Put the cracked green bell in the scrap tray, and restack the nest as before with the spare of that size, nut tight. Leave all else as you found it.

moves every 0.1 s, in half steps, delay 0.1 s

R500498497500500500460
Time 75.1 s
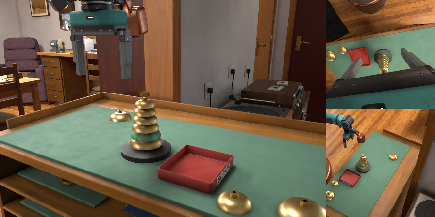C516 R468528396500600500412500547110

R503492503500510500460
R507482511500524500460
R514478521500536500462
R520482529500544500500
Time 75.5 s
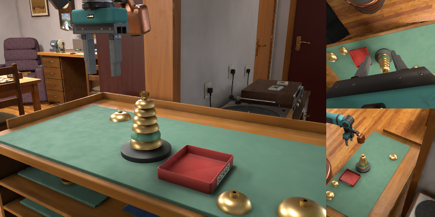C516 R469526398500600500417500556038

R523492535500548500500
R523498535500550500500
R522502533500552500500
R522506533500552500500
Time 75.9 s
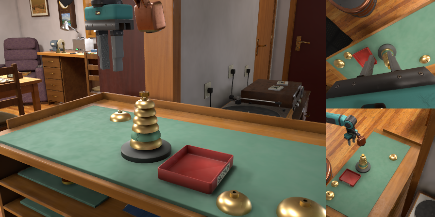C516 R473526403500600500435500576038

R522506533500550500500
R522508533500550500500
R522510530500550500500
R522510530501550498500
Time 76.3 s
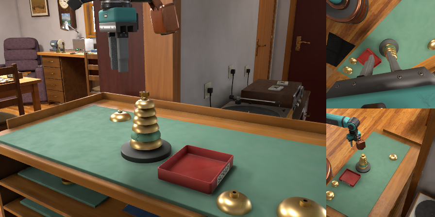C516 R476527409500600500458500591038

R520510529501550498500
R520512529500550500500
R520512529500550500500
R520512529500550500500
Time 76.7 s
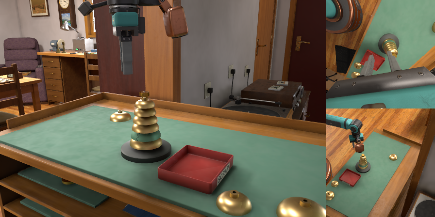C516 R480529414500600500485500599038

R520514529500550500500
R520516532500550500500
R520516532500550500500
R520518532500550500500
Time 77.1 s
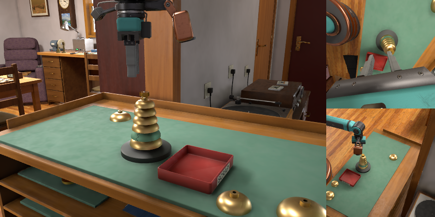C516 R483532419500600500512500599038

R520520532500550500500
R522522530500550500500
R518522525500546500500
R515524520500540500500
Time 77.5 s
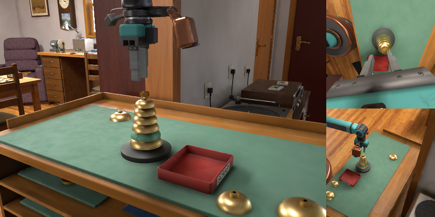C516 R486535424500600500538500592038

R510518513500528500500
R505510507501518498500
hold
R500500500
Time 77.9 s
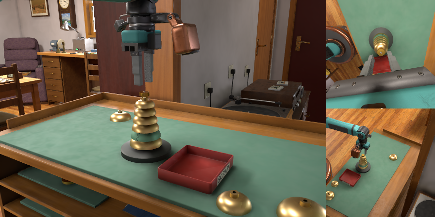C516 R488538426500600500550500587038

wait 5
R498496496
hold
hold
hold
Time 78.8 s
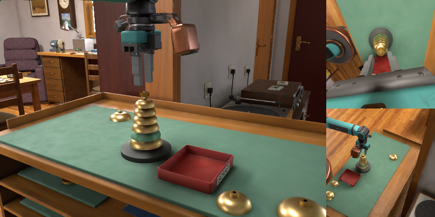C516 R488538426500600500550500586038

R498500499
R500514500
R500532500
R500542500
R501540498
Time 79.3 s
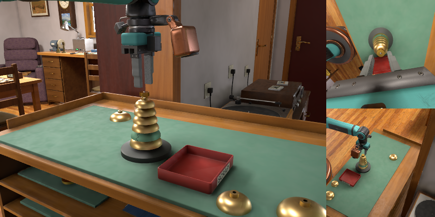C516 R488541426500600500550500586038

R500528497
R500514497
hold
hold
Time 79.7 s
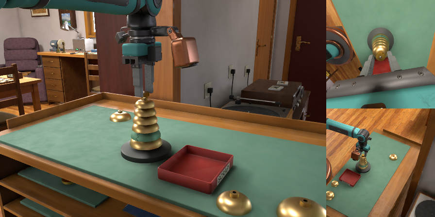C516 R488546426500600500550500586038

hold
R498498499500500500462
hold
hold
hold
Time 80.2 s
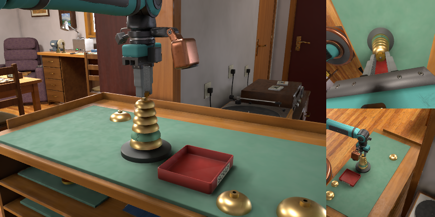C516 R488546426500600500550500586023

hold
hold
R500496497500454500500
R500496497500406500500
R500496497500370500500
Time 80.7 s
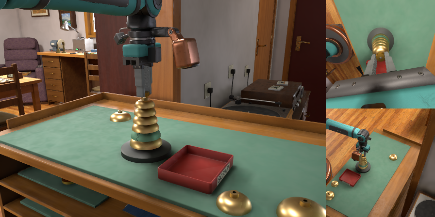C516 R488546426500600500533500594023

R500496497500354500500
R498496499500350500500
R498496499500348500500
R498498499500348500500
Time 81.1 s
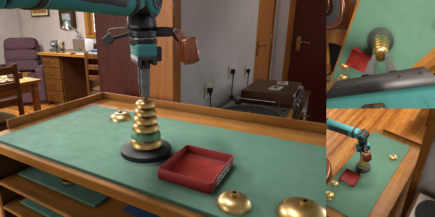C516 R488546426500600500455500590023

R498498499500348500500
R498498499500346500500
R500498500500346500500
R500498500500346500500
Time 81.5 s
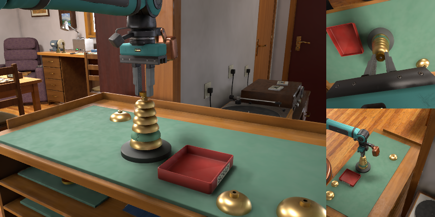C516 R488546426500600500404500527023

R498498499500348500500
R498498499500348500500
R498498499500348500500
R498498499500346500500
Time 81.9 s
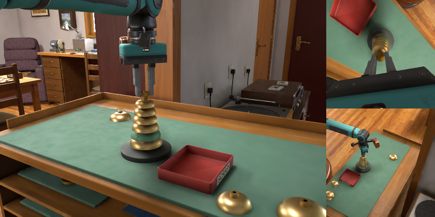C516 R488546426500600500415500447023

R498498499500346500500
R498498499500346500500
R498498499500348500500
R498498499500348500500
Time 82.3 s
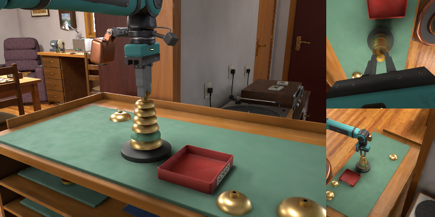C516 R488546426500600500483500402023

R498498499500348500500
R498498499500346500500
R498498499500354500500
R498498499500392500500
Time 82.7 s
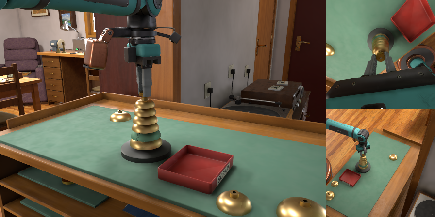C516 R488546426500600500561500421023

hold
hold
hold
hold
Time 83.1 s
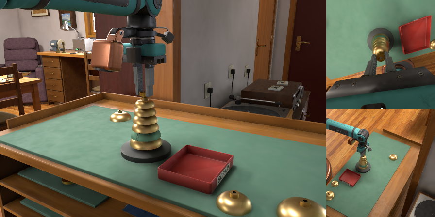C516 R488546426500600500580500439023

hold
R498498499500506500510
R498498499500518500500
R498498499500556500500
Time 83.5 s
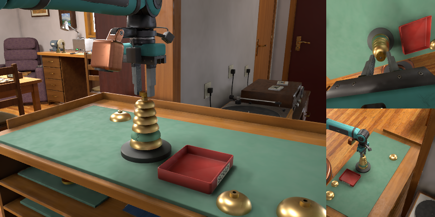C516 R488546426500600500578500437033

R500498497500596500500
R500498497500628500500
R500498497502644501500
R500498497502650501500
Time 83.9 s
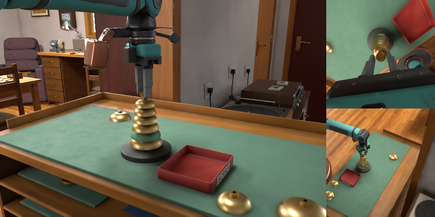C516 R488546426500600500539500408033

R500496497502652501500
R500496497500652500500
R498496499500652500500
R498498499500652500500
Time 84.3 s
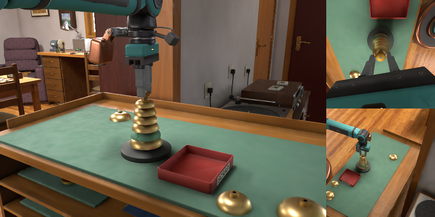C516 R488546426500600500450500414033

R498498499500652500500
R500498497500652500500
R500498497501652498500
R500498497501652498500
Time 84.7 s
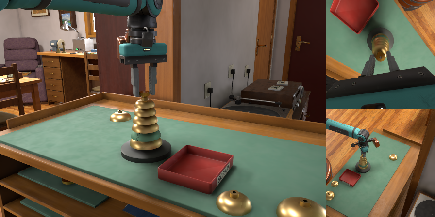C516 R488546426499600500405499469033

R498498499501652498500
R498498499500652500500
R498498499500652500500
R500498497500650500500
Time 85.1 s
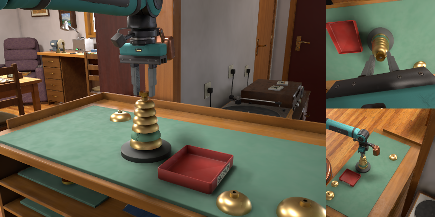C516 R488546426499600500419500558033

R500496497500650500500
R500496497498652499500
R498496499498652499500
R498498499498652499500
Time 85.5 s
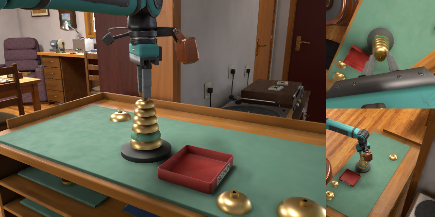C516 R488546426500600500487500599033

R498498499500652500500
R500498497500652500500
R500498497500652500500
R498498499500652500500
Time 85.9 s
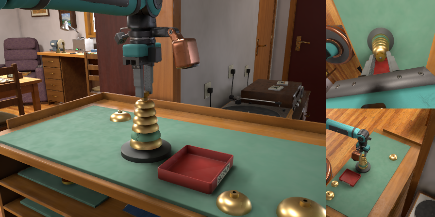C516 R488546426500600500556500583033

R498498499500652500500
R498496499500652500500
R500496497499644502500
R500496497499606502500
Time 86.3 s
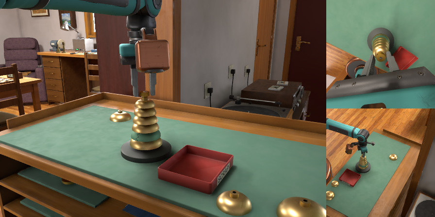C516 R488546426500600500600500504033

hold
R498498499500526500500
hold
hold
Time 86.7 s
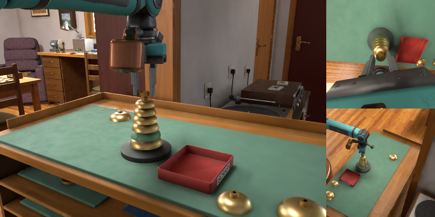C516 R488546426500600500597500478033

hold
hold
R500498497500494500467
R501498498500482500500
R501498498500444500500
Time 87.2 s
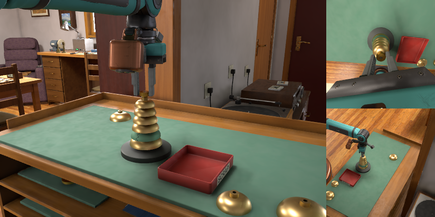C516 R488546426500600500598500480023

R498498499500402500500
R498498499500370500500
R498498499500356500500
R498498499500350500500
